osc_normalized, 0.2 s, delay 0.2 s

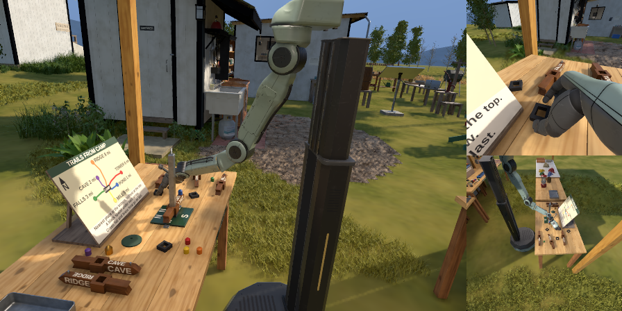R 622 -373 25, 58 -4 -82, -3 -100 3, 30, tips 20 22 149, 20 89 150, 8 53 89, -13 49 80. Base. Camera 326 1083 740, -6 -94 -33, -100 5 5

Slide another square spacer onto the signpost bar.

[0.001, 0.002, -0.003, 0.000, 0.000, 0.000, 0.64, 0.000, 0.000, 0.000, 0.000, -0.014, 0.000, 0.000, 0.000, 0.000, 0.000, 0.000, 0.000, 0.000, 0.000, 0.000]
